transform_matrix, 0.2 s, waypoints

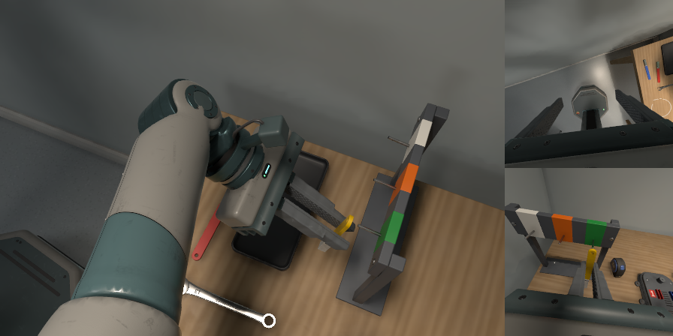R 522 -728 153, 14 -77 -63, -98 -18 0, 15. L 519 -60 411, 0 0 -100, 0 -100 0, 128. Camera 323 -740 732, 34 25 -91, 54 -84 -3
right matrix: 0.113 -0.983 0.142 0.522 -0.616 -0.182 -0.767 -0.728 0.780 -0.001 -0.626 0.153; gripper: 0.015
left matrix: 1.000 0.001 -0.002 0.519 0.001 -1.000 0.002 -0.060 -0.002 -0.002 -1.000 0.411; gripper: 0.128

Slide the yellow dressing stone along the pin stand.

right matrix: 0.113 -0.983 0.144 0.523 -0.615 -0.183 -0.767 -0.735 0.780 -0.001 -0.625 0.152; gripper: 0.000
left matrix: 1.000 0.001 -0.001 0.519 0.001 -1.000 0.001 -0.060 -0.001 -0.001 -1.000 0.411
